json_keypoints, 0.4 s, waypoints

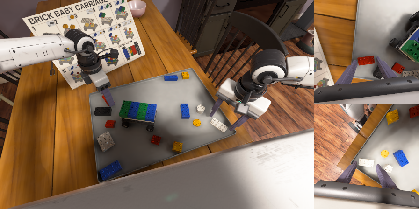R 315 -313 810, 0 0 -100, 84 55 0, 72. L 546 104 787, 0 0 -100, -92 -38 0, 72. Base. Head -14 57. Camera 138 -17 1291, 53 -13 -84, -24 -97 0
{"right": {"points": [314.5, -312.9, 930.2, 276.3, -338.5, 810.1, 353.4, -287.9, 810.2]}, "left": {"points": [546.7, 104.3, 906.5, 503.9, 86.7, 786.6, 589.0, 122.0, 786.5]}, "base": [0.0, 0.0, 0.000], "head": [-0.245, 0.994]}

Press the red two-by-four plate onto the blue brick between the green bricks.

{"left": {"points": [546.5, 104.5, 893.7, 503.9, 86.9, 773.7, 589.0, 122.2, 773.6]}, "base": [-0.1, 0.0, 0.000]}
